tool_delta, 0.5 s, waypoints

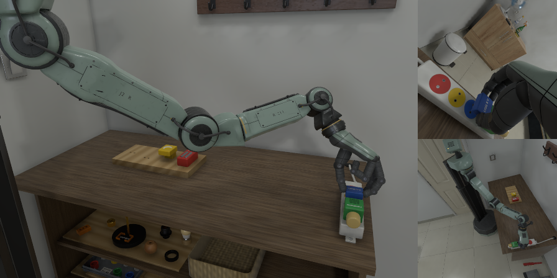R 391 458 782, -9 97 -25, 92 -2 -40, 37, tips 19 27 148, 31 83 150, 8 84 149, -14 51 67. Base. Camera 1347, -1 36 93, 100 3 0

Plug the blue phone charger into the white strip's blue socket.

R504500518500501499485t505543484i497475492m499480492r500500500 B500500500
